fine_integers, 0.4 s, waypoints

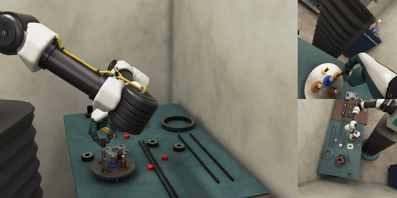R 259 -299 961, -2 4 -100, -37 93 5, 10, tips 14 34 124, 23 58 125, 7 59 125, -10 43 56, -22 41 51. Base. Camera -802 -680 1491, 92 20 -33, 21 -98 -1
25860,-29871,96131,5895,-30770,-712,958,1352,3388,12374,2304,5837,12472,684,5855,12506,-1016,4303,5557,-2178,4143,5063,0,0,0

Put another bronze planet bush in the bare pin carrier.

25582,-29521,95731,5986,-30717,-793,0,1494,5257,11679,2156,4967,12167,518,4934,12039,-1044,4248,5575,-2129,4123,5081,8,-51,6
